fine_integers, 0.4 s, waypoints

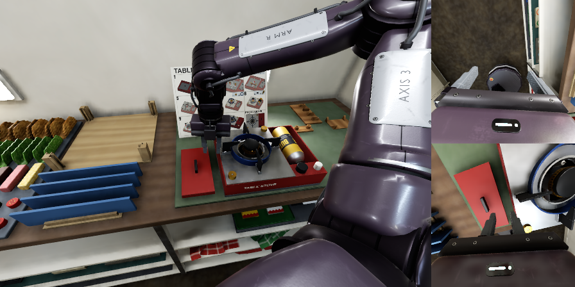R 454 -274 139, -1 0 -100, -63 -77 1, 31. L 354 448 163, 0 0 -100, 71 -71 0, 110. Base. Head -36 43. Camera 121 -48 540, 59 -43 -68, -59 -81 0
45398,-27432,13906,29556,-10556,-115,3128,35428,44803,16273,-28983,-12035,50,11000,0,0,0,-6266,7506

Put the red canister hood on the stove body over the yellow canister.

49365,-22879,10283,30510,-7664,19,3128,35446,44876,16208,-28980,-12034,58,11000,-8,-23,1,-6266,7512
